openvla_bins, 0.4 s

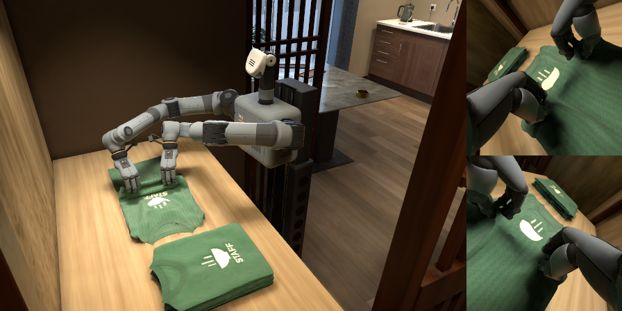R -421 138 1512, 1 86 50, 59 40 -70, 3, tips 18 41 121, 25 60 124, 6 60 124, -13 55 121. L -288 107 1565, 0 86 51, -4 -51 86, 4, tips 17 -41 121, 25 -61 124, 6 -61 124, -13 -57 121. Base. Camera 935, -1 -86 -50

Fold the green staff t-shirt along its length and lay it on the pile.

137 117 98 128 128 128 0 128 129 127 128 128 128 128 128 128 128 128 128 138 117 98 128 128 128 0 128 127 128 128 128 128 128 129 127 128 128 128 128 128 128
